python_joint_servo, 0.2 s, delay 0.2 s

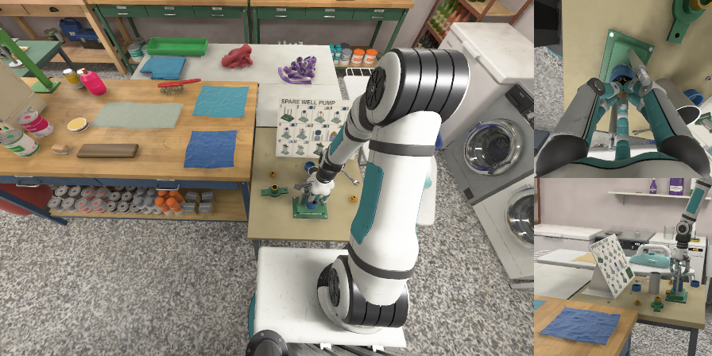R joints 1 33 129 10 18 25, 447 4 121, 0 5 -100, 81 -58 -3, 14, tips 0 -15 146, 14 -4 147, 9 13 147, -9 12 146, -14 -5 146. Torso joints 865. Base. Camera 12 190 938, 54 2 -84, 3 -100 0
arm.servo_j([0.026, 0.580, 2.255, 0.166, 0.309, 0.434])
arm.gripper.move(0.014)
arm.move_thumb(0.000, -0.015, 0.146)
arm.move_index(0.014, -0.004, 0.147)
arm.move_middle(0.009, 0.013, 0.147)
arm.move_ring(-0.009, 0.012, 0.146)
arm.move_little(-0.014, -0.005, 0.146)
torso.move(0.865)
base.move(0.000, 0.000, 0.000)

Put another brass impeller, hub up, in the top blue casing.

arm.servo_j([0.028, 0.613, 2.247, 0.178, 0.282, 0.420])
arm.gripper.move(0.000)
arm.move_thumb(0.000, -0.006, 0.142)
arm.move_index(-0.001, 0.002, 0.139)
arm.move_middle(0.001, 0.001, 0.140)
arm.move_ring(0.000, 0.002, 0.139)
arm.move_little(-0.002, 0.000, 0.140)
